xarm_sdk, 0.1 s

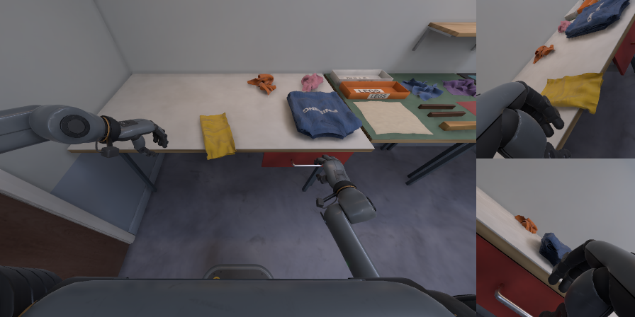R 503 -329 809, 59 -1 -81, 81 0 59, 35, tips 17 21 123, 26 73 124, 6 73 124, -15 73 121. L 475 261 971, 10 -6 -99, -86 50 -11, 26, tips 17 -25 123, 25 -68 125, 6 -68 124, -14 -68 121. Base. Head 0 52. Camera 125 0 1359, 62 0 -78, 0 -100 0
right.set_servo_cartesian([503.1, -329.4, 809.4, 143.7, 0.5, 89.3])
right.set_gripper_position(314)
right.move_thumb(16.8, 21.2, 123.1)
right.move_index(25.9, 72.9, 124.3)
right.move_middle(5.6, 73.3, 124.4)
right.move_ring(-14.9, 73.3, 121.4)
left.set_servo_cartesian([475.1, 260.7, 970.6, -173.4, -0.1, -119.9])
left.set_gripper_position(233)
left.move_thumb(16.7, -25.2, 123.3)
left.move_index(25.4, -68.2, 124.8)
left.move_middle(5.6, -67.9, 124.5)
left.move_ring(-14.5, -68.3, 120.6)
base.move(0.0, 0.0, 0.0)
head.move(0.1, 51.6)

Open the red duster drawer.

right.set_servo_cartesian([519.6, -336.3, 776.6, 141.7, 0.5, 89.3])
right.set_gripper_position(317)
right.move_thumb(16.8, 20.9, 123.2)
right.move_index(25.8, 73.1, 124.4)
right.move_ring(-15.1, 73.2, 121.4)
left.set_servo_cartesian([475.3, 260.7, 970.4, -173.4, -0.1, -119.9])
left.set_gripper_position(234)
left.move_thumb(16.8, -24.9, 123.9)
left.move_index(25.7, -67.6, 124.9)
left.move_middle(5.6, -68.7, 124.0)
left.move_ring(-14.8, -68.4, 120.6)
head.move(0.3, 51.6)
